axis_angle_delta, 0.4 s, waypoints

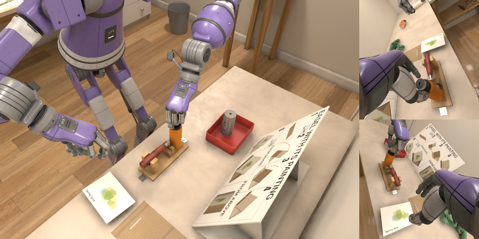R 439 -370 222, 0 0 -100, 72 70 0, 51, tips 15 14 124, 24 80 125, 7 80 125, -10 40 66. L 473 -86 147, 0 1 -100, -32 95 0, 24, tips 15 -20 124, 15 -73 126, 6 -45 71, -10 -41 64. Base. Camera 887 -520 803, -46 50 -74, 72 69 2

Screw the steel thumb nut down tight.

right position: 0.0 0.0 0.0; gripper: 5.0; thumb: 0.0 0.0 0.0; ring: 0.0 0.0 -0.1
left position: 0.0 -0.1 0.0; rotation: 0.00 0.00 1.00 36.8; gripper: 2.4; thumb: 0.0 0.0 0.0; index: 0.0 0.0 0.0; middle: 0.0 0.0 0.2; ring: 0.0 0.0 0.2
base: 0.0 0.0 0.0
